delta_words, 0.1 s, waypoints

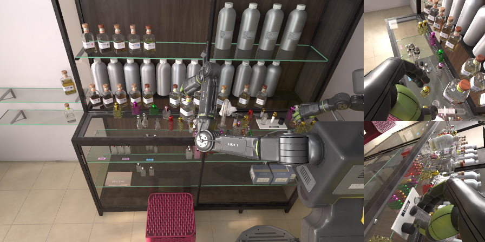R 660 769 977, -1 86 50, -100 0 -3, 15, tips 16 31 124, 24 62 125, 7 61 125, -10 43 56, -22 42 51. L 74 623 1005, 21 81 55, 97 -23 -2, 43, tips 15 -18 124, 24 -76 125, 7 -76 125, -10 -40 66, -21 -39 60. Base. Camera 913, 2 64 77, 100 -3 0

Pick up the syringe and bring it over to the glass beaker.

R left 4 down 1 near 1 tipaway 0 close 15t501521493i498490497m499489495r500500500l500500500 L right 15 down 5 cw 6 tipright 6 close 6t500499500i500502500m500502500r499500500l500501499 B501499500
